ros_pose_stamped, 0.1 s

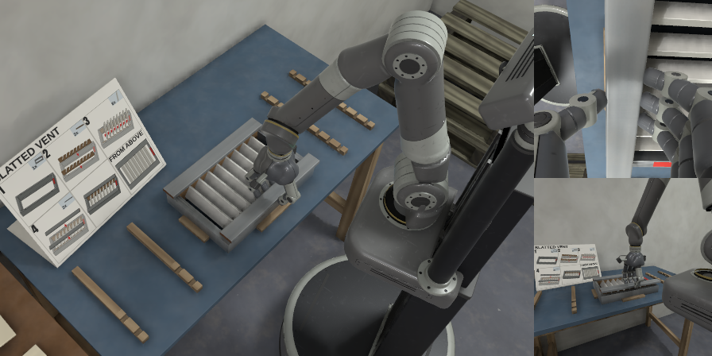R 395 52 86, 2 -1 -100, 97 -25 2, 36, tips 0 -30 175, 30 30 178, 0 30 178, -30 30 178. Camera 76 880 1392, 22 -54 -81, -89 -46 6
pose: {position: {x: 0.3952, y: 0.0519, z: 0.0861}, orientation: {x: 0.792, y: 0.611, z: 0.004, w: 0.008}}
gripper: {position: 0.0361}
thumb: {thumb_x: 0.0000, thumb_y: -0.0299, thumb_z: 0.1747}
index: {index_x: 0.0303, index_y: 0.0295, index_z: 0.1775}
middle: {middle_x: 0.0000, middle_y: 0.0295, middle_z: 0.1776}
ring: {ring_x: -0.0303, ring_y: 0.0295, ring_z: 0.1777}

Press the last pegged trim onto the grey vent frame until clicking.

pose: {position: {x: 0.3953, y: 0.0520, z: 0.0811}, orientation: {x: 0.792, y: 0.611, z: 0.004, w: 0.008}}
gripper: {position: 0.0216}
thumb: {thumb_x: 0.0000, thumb_y: -0.0022, thumb_z: 0.1639}
index: {index_x: 0.0303, index_y: 0.0127, index_z: 0.1726}
middle: {middle_x: 0.0000, middle_y: 0.0127, middle_z: 0.1727}
ring: {ring_x: -0.0303, ring_y: 0.0127, ring_z: 0.1728}
